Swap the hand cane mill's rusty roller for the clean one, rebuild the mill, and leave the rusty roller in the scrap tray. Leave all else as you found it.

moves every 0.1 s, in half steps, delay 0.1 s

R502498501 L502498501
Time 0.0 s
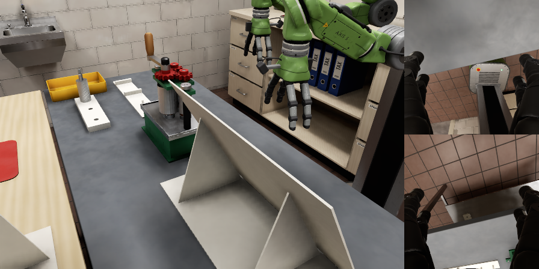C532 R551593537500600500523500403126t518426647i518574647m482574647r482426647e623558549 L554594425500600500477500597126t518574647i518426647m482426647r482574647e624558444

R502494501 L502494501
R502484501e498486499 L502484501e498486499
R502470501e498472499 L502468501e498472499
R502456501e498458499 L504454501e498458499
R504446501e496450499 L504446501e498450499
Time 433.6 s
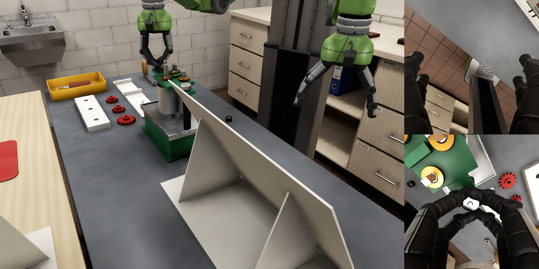C532 R467574465500600500400500499000t520493648i518503644m482509649r482500643e508538525 L571576399500600500407500537126t518574647i518426647m482426647r482574647e596538467

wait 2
R501502503t499511494i500492496m500482491r500504498
R502504504t499503496i500500499m500491494r500496501
R504506505t499494498i500510501m500503497r500486503
Rt499490499i500514502m500508498r500483504
Ri500515503r500484504
Ri500514504m500507501r500488504
Rr500495501
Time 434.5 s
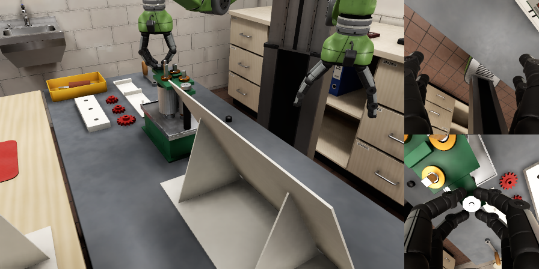C532 R467575465500600501400500499013t519484646i518513645m482514646r482486645e508539525 L571576399500600500407500537126t518574647i518426647m482426647r482574647e596538467

Ri500501500r500499500
hold
Rr500501500
R501492503
R501478503i500499500
R501466503
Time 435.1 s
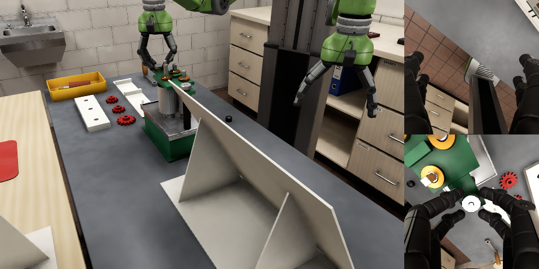C532 R467574466500600500400500499020t519483646i518518646m482517647r482482647e508538525 L571576399500600500407500537126t518574647i518426647m482426647r482574647e596538467

R501464503
R501472503
R501486503
hold
hold
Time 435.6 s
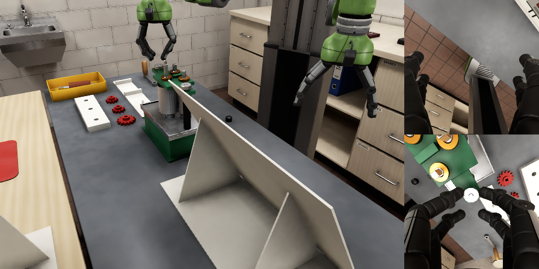C532 R467568466500600500400500499019t519483646i518518646m482517647r482482647e508533525 L571576399500600500407500537126t518574647i518426647m482426647r482574647e596538467

hold
Rt500493503i500507503m500507502r500494502
Rt500476506i500524505m500524505r500476505
Rt500457503i500543503m500543503r500457503
Rt500456499i500548498m500548498r500452498
Rt500466495i500536495m500536495r500464495
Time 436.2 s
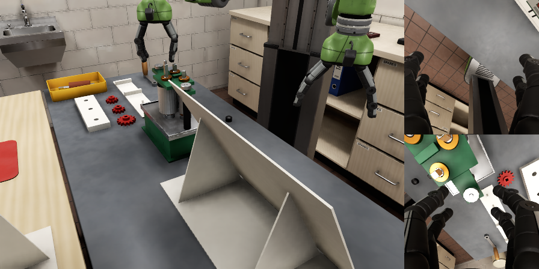C532 R467568466500600500400500499095t519444651i518555651m482555652r482445651e508533525 L571576399500600500407500537126t518574647i518426647m482426647r482574647e596538467

Rt500482495
hold
hold
hold
R486500513498482499500t500505501i500498500m500498500r500502500
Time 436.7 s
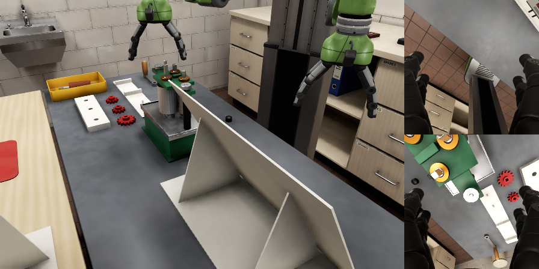C532 R467568466500600500400500499126t519426646i518574647m482574647r482426647e508533525 L571576399500600500407500537126t518574647i518426647m482426647r482574647e596538467

R469506526498464499500t500513501i500492500m500493500r500508500
R456518537500448500500t500513500i500488500m500489500r500512500
R448528542500436500500t500510499i500489499m500490499r500511499
R445538544500430500500t500506499i500489499m500490499r500510499e485510519
R447546544499430502500t500505500i500489500m500490500r500511500e486512517
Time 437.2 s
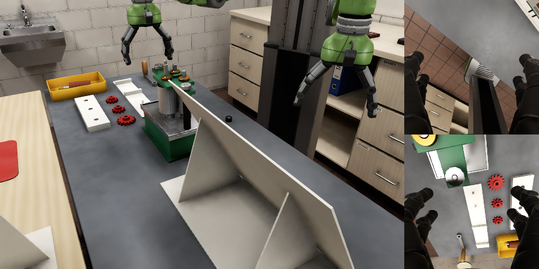C532 R457572473501600500409501458105t519440647i518561647m482562647r482439647e505534528 L571576399500600500407500537126t518574647i518426647m482426647r482574647e596538467

R448548542499430502500t500504500i500488500m500488500r500512500e487512515
R449546540499430502500t500505500i500487499m500488500r500512500e485510514
R449546540499430502500t500506500i500488495m500489498r500512496
R448548542499430502500t500508500i500487490m500488493r500512491
R448548542499430502500t500508500i500487485m500488487r500513485
